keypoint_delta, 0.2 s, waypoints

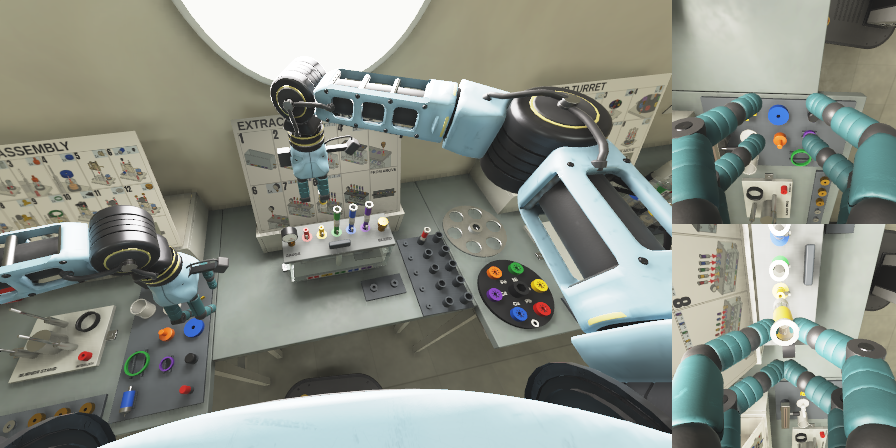R -47 412 363, 1 100 -1, 19 -1 -98, 7, tips 18 -11 129, 19 12 131, -19 5 128, -19 -5 128. L -264 498 168, 0 100 0, 21 0 -98, 32, tips 19 24 131, 19 -24 131, -19 -24 131, -19 23 131. Base. Head -5 55. Camera 718, 0 82 57, 100 0 0

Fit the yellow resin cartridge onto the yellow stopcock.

R490544501501499495498499510t500525485i500459467m500468474r500532475 L501500500498500505500500496t500500500i500500500m500500500r500500500 B500500500 E499500
